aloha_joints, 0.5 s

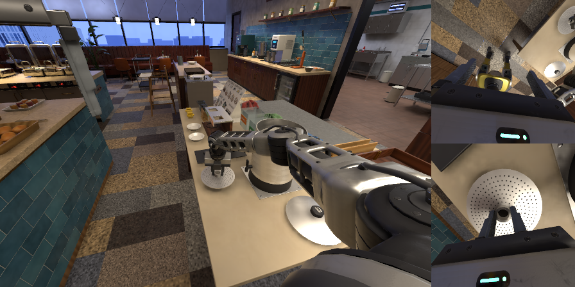R joints 68 43 -90 47 -101 61 -129, 560 -434 55, 13 -12 -98, -68 -74 0, 31. L joints 141 11 -99 83 -41 98 -109, 342 -2 532, 0 0 -100, 0 -100 0, 110. Torso joints 482. Base. Camera 109 -56 596, 65 -53 -54, -63 -78 0
[2.464, 0.199, -1.732, 1.450, -0.708, 1.714, -1.899, 1.00, 1.186, 0.751, -1.572, 0.828, -1.755, 1.066, -2.247, 0.28, 0.482, 0.000, 0.000, 0.000]

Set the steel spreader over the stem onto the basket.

[2.465, 0.200, -1.732, 1.450, -0.708, 1.714, -1.899, 1.00, 1.398, 0.896, -1.543, 1.078, -1.764, 1.323, -2.161, 0.00, 0.482, 0.000, 0.000, 0.000]
